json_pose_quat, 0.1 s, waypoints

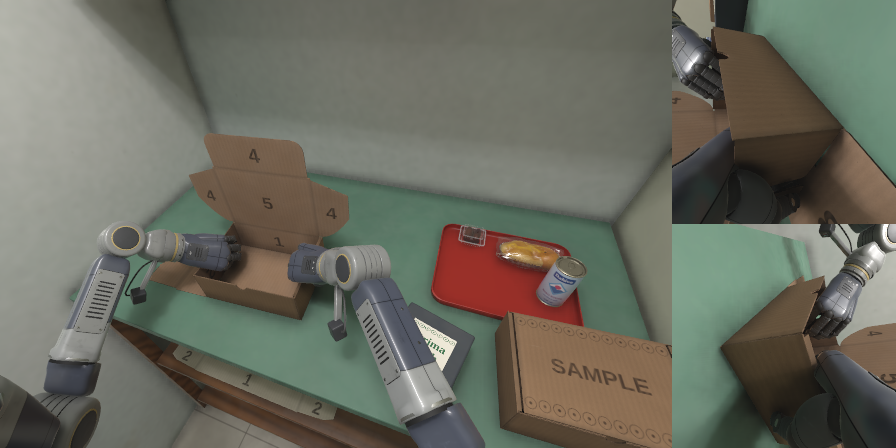R 534 117 854, 50 21 -84, -34 94 3, 2, tips 15 40 123, 20 57 124, 4 56 126, -12 56 122, -28 56 109. L 486 335 839, 60 25 -76, -30 95 7, 0, tips 15 -34 125, 21 -48 125, 4 -49 125, -13 -49 121, -28 -50 109. Base. Camera 216 -168 1411, 60 41 -69, 51 -86 -6
{"right": {"position": [0.534, 0.117, 0.854], "rotation": [0.278, -0.159, 0.945, 0.064], "gripper": 0.002, "thumb": [0.015, 0.040, 0.123], "index": [0.020, 0.057, 0.124], "middle": [0.004, 0.056, 0.126], "ring": [-0.012, 0.056, 0.122], "little": [-0.028, 0.056, 0.109]}, "left": {"position": [0.486, 0.335, 0.839], "rotation": [0.335, -0.130, 0.929, 0.087], "gripper": 0.000, "thumb": [0.015, -0.034, 0.125], "index": [0.021, -0.048, 0.125], "middle": [0.004, -0.049, 0.125], "ring": [-0.013, -0.049, 0.121], "little": [-0.028, -0.050, 0.109]}, "base": [0.000, 0.000, 0.000]}

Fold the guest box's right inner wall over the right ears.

{"right": {"rotation": [0.277, -0.159, 0.945, 0.064], "gripper": 0.000, "thumb": [0.016, 0.058, 0.116], "index": [0.020, 0.048, 0.121], "middle": [0.004, 0.050, 0.123], "ring": [-0.012, 0.054, 0.121], "little": [-0.027, 0.055, 0.109]}, "left": {"position": [0.486, 0.335, 0.835], "rotation": [0.332, -0.129, 0.930, 0.087], "gripper": 0.001, "thumb": [0.015, -0.032, 0.125], "index": [0.021, -0.052, 0.125], "middle": [0.004, -0.052, 0.125], "ring": [-0.013, -0.053, 0.121], "little": [-0.028, -0.053, 0.109]}, "base": [0.000, 0.000, -0.001]}
